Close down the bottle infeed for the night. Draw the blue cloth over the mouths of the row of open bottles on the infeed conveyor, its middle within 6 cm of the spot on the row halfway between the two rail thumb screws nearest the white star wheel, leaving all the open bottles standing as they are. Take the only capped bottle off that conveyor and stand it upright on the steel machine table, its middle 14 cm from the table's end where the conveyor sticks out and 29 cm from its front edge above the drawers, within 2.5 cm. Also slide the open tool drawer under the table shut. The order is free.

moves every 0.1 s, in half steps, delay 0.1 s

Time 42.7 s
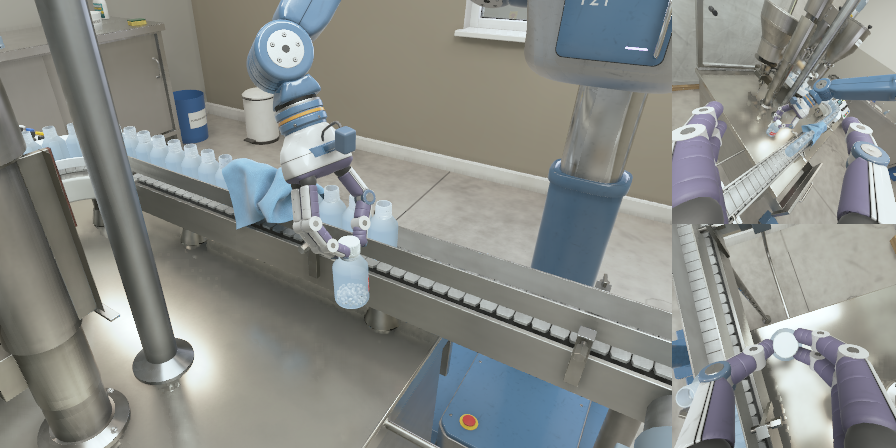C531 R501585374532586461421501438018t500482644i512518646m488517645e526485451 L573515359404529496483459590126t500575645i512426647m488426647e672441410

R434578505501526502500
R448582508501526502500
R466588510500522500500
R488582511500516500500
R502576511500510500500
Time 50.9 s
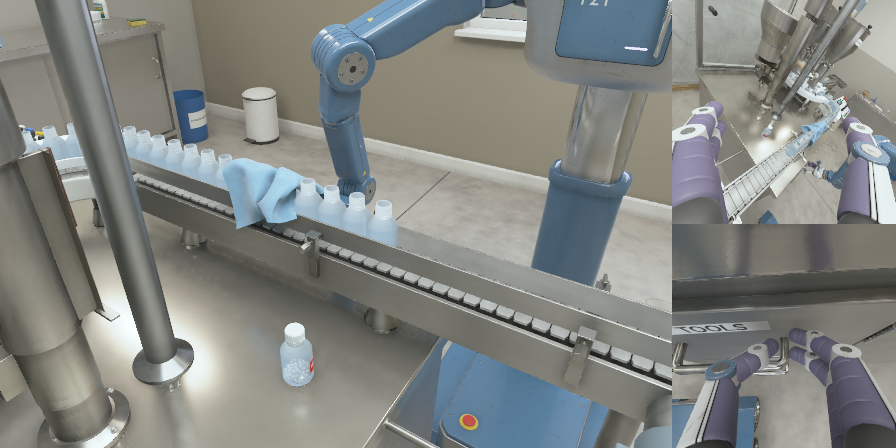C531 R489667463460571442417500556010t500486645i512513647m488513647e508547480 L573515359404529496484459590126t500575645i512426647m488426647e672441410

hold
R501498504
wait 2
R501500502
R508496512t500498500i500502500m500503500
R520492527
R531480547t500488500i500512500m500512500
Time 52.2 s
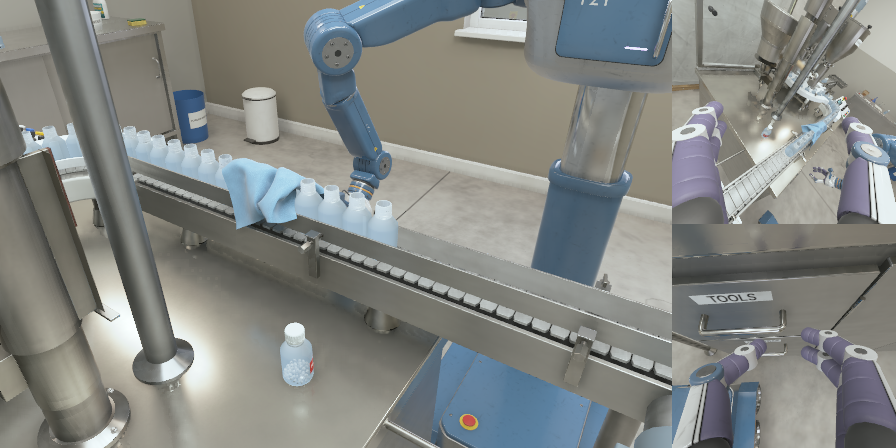C531 R500657479460571442418500557047t500468646i512531647m488531647e503541495 L573514359404529496484459590126t500575645i512426647m488426647e672441410

R512486518
R507494507
hold
hold
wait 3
R499500503
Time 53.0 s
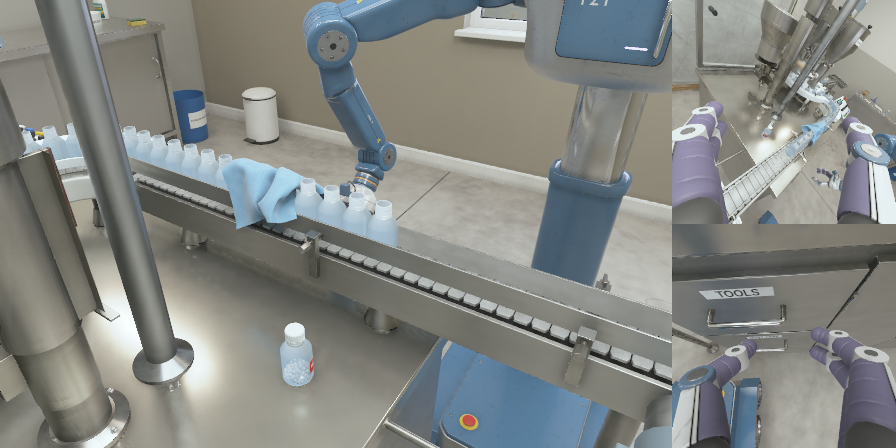C531 R502655481460571442417500556059t500461645i512537647m488537647e502540498 L573515359404529496484459590126t500575645i512426647m488426647e672441410

hold
hold
R502500503
hold
hold
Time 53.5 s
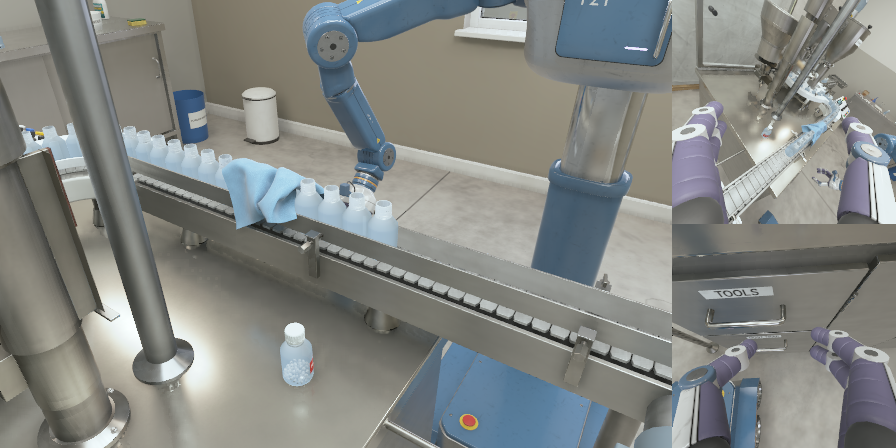C531 R502655482460571442417500556059t500461645i512537647m488537647e502540498 L573515359404529496484459590126t500575645i512426647m488426647e672441410

hold
hold
hold
hold
hold
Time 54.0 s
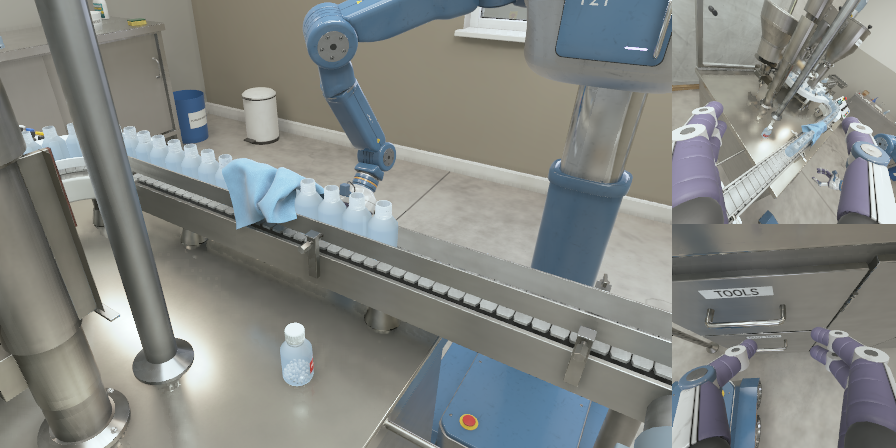C531 R502655482460571442417500556059t500461645i512537647m488537647e502540498 L573515359404529496484459590126t500575645i512426647m488426647e672441410

done
